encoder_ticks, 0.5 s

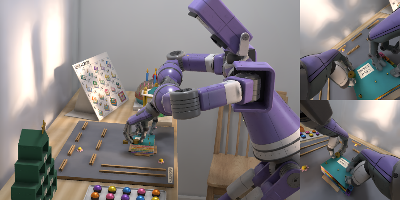R joints 112 41 -101 128 40 -56 92, 435 19 77, -10 33 -94, 95 31 1, 14, tips 15 33 124, 23 61 125, 6 61 125, -10 41 66. L joints 117 48 -103 129 41 -76 88, 477 112 75, 0 0 -100, -100 3 0, 23, tips 15 -27 124, 24 -66 125, 6 -66 125, -10 -40 66. Torso joints 383. Base. Camera 365 1854 763, 4 -96 -28, -100 -5 6
3325,2509,899,3503,2498,1416,3091,14,15,33,124,23,61,125,6,61,125,-10,41,66,3382,2593,876,3510,2519,1186,3055,23,15,-27,124,24,-66,125,6,-66,125,-10,-40,66,383,0,0,2048

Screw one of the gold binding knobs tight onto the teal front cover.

3325,2508,898,3499,2504,1418,3088,15,15,33,124,23,61,125,7,63,126,-10,41,66,3385,2594,875,3509,2523,1195,3041,14,15,-31,124,24,-61,125,6,-61,125,-10,-40,66,383,0,0,2048
